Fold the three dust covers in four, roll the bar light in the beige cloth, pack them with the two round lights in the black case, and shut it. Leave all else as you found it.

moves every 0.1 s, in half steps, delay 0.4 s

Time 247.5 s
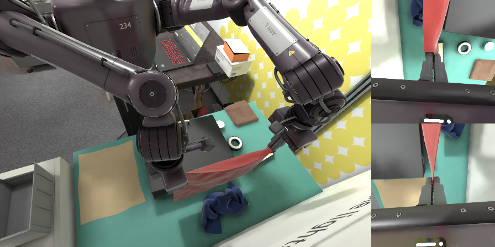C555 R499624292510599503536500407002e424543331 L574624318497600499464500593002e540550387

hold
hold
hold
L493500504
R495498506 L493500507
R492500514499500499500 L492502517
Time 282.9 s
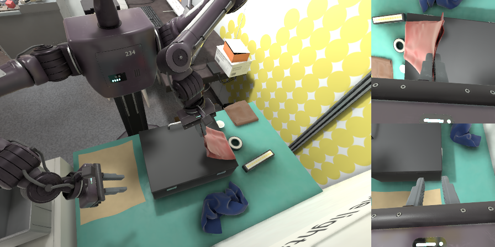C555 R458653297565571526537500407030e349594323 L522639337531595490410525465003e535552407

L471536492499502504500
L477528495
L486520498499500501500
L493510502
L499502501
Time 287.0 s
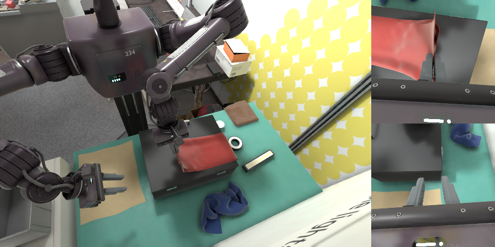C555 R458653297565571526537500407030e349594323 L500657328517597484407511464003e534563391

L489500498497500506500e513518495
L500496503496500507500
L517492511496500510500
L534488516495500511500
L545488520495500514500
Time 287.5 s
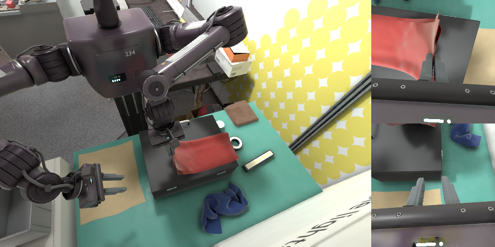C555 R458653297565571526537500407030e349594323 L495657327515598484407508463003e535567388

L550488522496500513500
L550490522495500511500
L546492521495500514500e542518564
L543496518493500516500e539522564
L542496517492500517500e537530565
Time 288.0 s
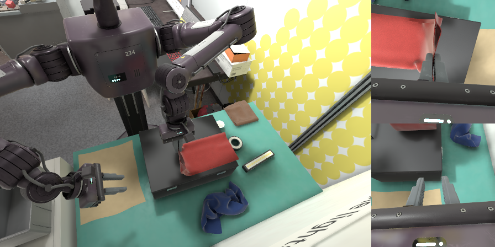C555 R458653297565571526537500407030e349594323 L503655330504598479407496463003e546571397

L540498519492500520500e535536565
L540498518492500520500e530536567
L542498517492500520500
L540496516492500520500
L537496516492500520500
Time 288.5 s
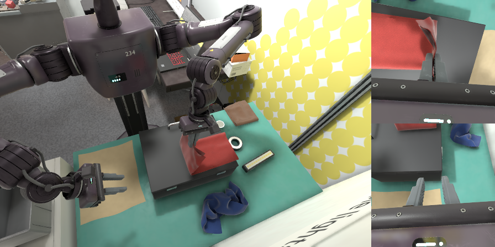C555 R458653297565571526537500407030e349594323 L515653334490596473409480464003e558577416

L537498516492500520500
L537500516492500520500
L537504516492500523500
L537510516491500524500
L536514514491500524500
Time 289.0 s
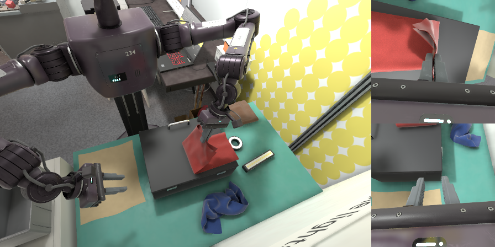C555 R459653297565571526537500407030e349594323 L527653339471590466415460467003e564587434

L536516514491500524500
L533518514489500523500
L532520513489500523500
L532520513492498523500
L529520513491498522500
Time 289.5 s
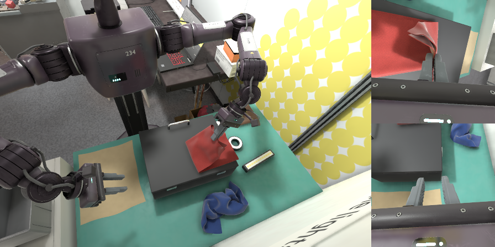C555 R459653297565571526537500407030e349594323 L537656342452578459426440471003e565596446

L527520512491500522500
L527520512492500520500
L523520511492500517500
L522520509492500517500
L522520509494500519500
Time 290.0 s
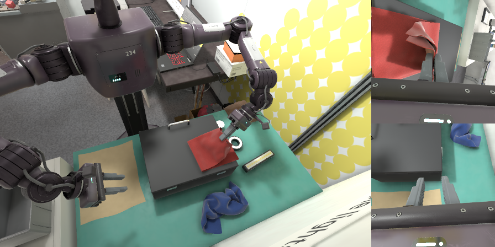C555 R459653297565571526537500407030e349594323 L546662346437562453441422477003e564602452

L520522511494500519500
L517522508492500517500
L513518507495498514500
L507512507496498510500
L502504504497500506500
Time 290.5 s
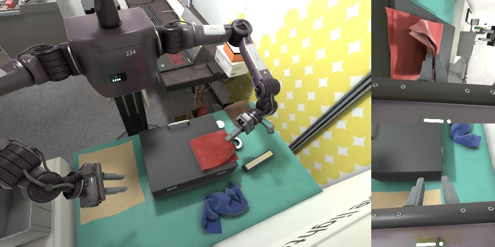C555 R459653297565571526537500407030e349594323 L554668348427546449456412483003e565604451

hold
L497498500
hold
hold
hold
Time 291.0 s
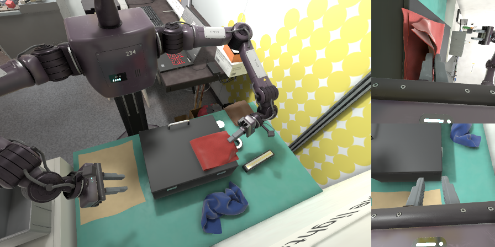C555 R459653297565571526537500407030e349594323 L557672350423536447466407486003e565607448

L496498502
L494496500
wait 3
L496504502
L494510500499500501500
L494516497
L494520497497500503500
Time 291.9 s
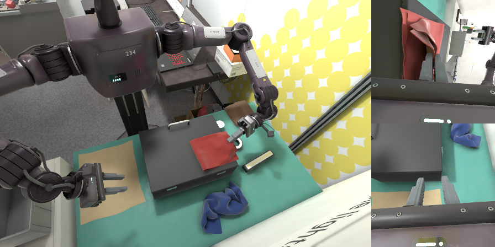C555 R459653297565571526537500407030e349594323 L556672349423536447466407486003e565607448

L493518499
L494514500499500501500
L497512500
L499510501
L499508501
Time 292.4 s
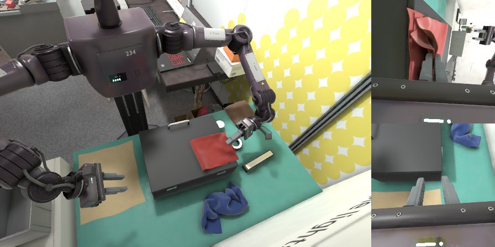C555 R459653297565571526537500407030e349594323 L555676349422534447467406487003e565609447

L499506501
hold
L500500503
L504500504
L510500507
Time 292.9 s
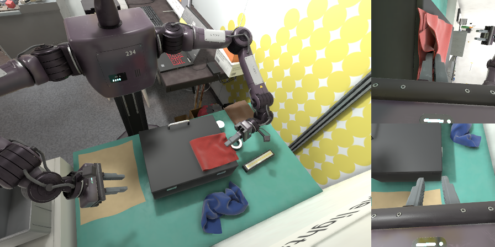C555 R459653297565571526537500407030e349594323 L555679348422534447468406488003e566610445

L513500507
L514500508
L514500508500500503500
L513500507
L511498505499500504500
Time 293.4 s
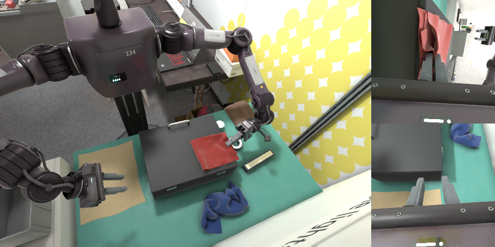C555 R459653297565571526537500407030e349594323 L557680349422534447468406488003e566611445

L510496507496500507500
L507496504496500507500
L504496504497500506500
hold
hold
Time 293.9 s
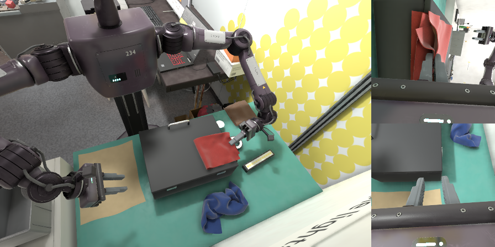C555 R459653297565571526537500407030e349594323 L561680351421530447472405489003e566612444

hold
hold
hold
hold
hold
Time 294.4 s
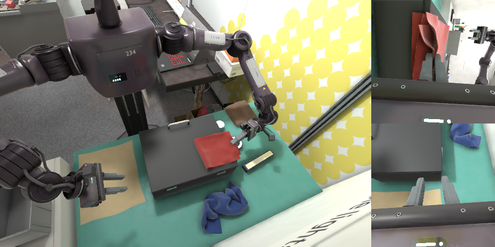C555 R459653297565571526537500407030e349594323 L562679351420527446474404490003e566613443

hold
L499494501499500501510
L500492503499500504517
L502492504499500507500
L504492507499500507525
L513494512499500507500
L522496515499498510511
L525500515500498508500
L522500515500498508511
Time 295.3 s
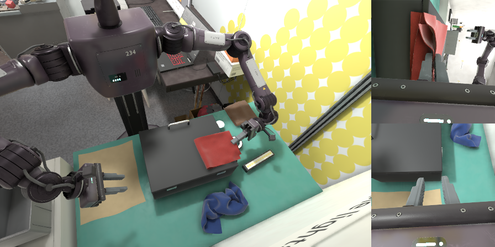C555 R459653297565571526537500407030e349594323 L562678351419524446477403491011e565614444

L513502509
L502510504499500504515
L496516499
L493524499500500500507
L491518497
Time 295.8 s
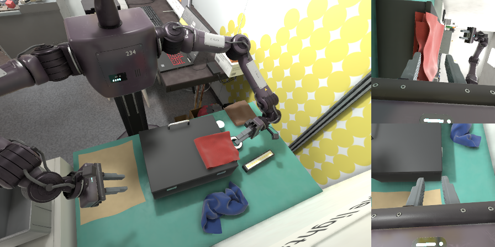C555 R459653297565571526537500407030e349594323 L568678355418517445485402491048e565617443

L491510497
L487504496
L483502495
L480500492
L480498489
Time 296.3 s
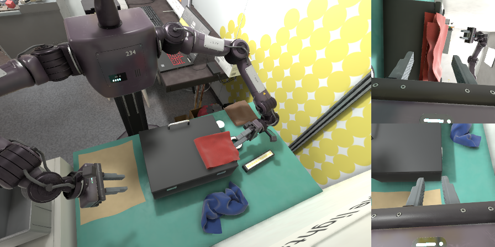C555 R459653297565571526537500407030e349594323 L568683355418516445487401491068e565621440

L478500488
L477500489
L478498491
L484498493
hold
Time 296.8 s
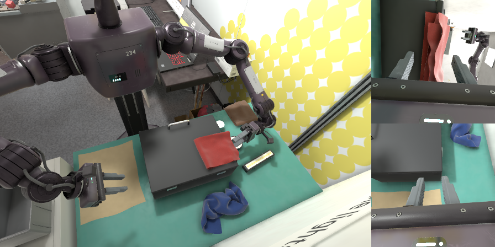C555 R459653297565571526537500407030e349594323 L564684352418516445487401491068e565622441

L496498502
hold
hold
L499492501500498500491
L500488500500498500478
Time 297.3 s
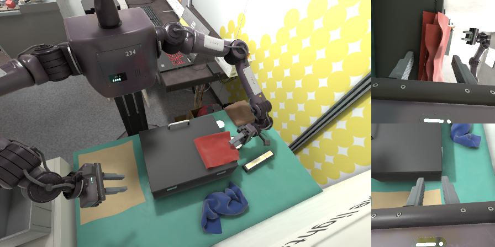C555 R459653297565571526537500407030e349594323 L560684350418516445487401491068e564622441

L501488501
L500488503500500500460
L502488504500500500467
L503490503
L502494504
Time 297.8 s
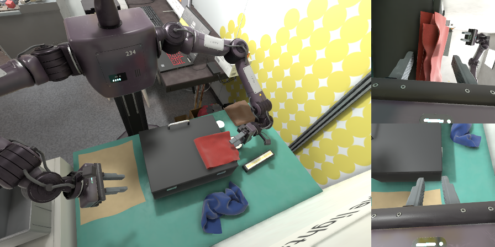C555 R459653297565571526537500407030e349594323 L560683350419516444487401491066e564621442

hold
hold
hold
hold
L497500500500500500488
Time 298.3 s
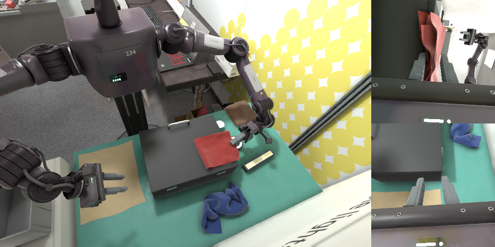C555 R459653297565571526537500407030e349594323 L561681351419516444487401491026e565620443

hold
hold
hold
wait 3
L499500501500500500493
L499500501500500500493
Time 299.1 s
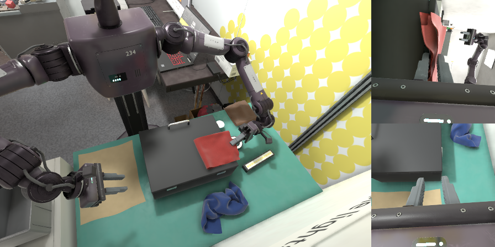C555 R459653297565571526537500407030e349594323 L561681351418516444487401491014e565621443

L496498502500500500493
hold
L499498501500500500495
L499498501
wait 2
L499498501500500500490
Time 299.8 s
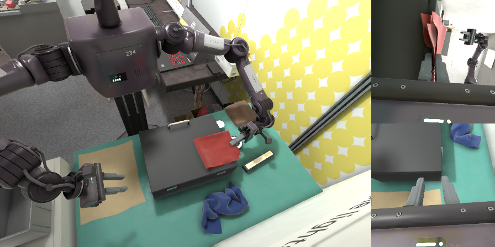C555 R459653297565571526537500407030e349594323 L561681351418516444487401491005e565621443

hold
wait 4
L497490500501500493500
L497482500502500486500
L497474503506500479500
L496470502509502473500
